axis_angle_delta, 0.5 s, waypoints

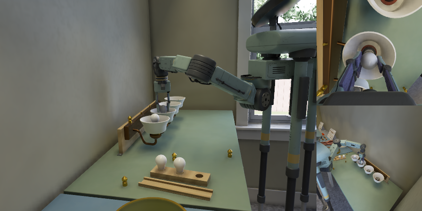R 656 -164 162, 0 0 -100, -100 -5 0, 40. Base. Camera 678 1121 454, 0 -98 -21, -100 1 -5

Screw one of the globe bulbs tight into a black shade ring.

position: 0.1 0.0 0.0; rotation: 0.00 0.00 -1.00 58.2; gripper: 3.5
base: 0.0 0.0 0.0
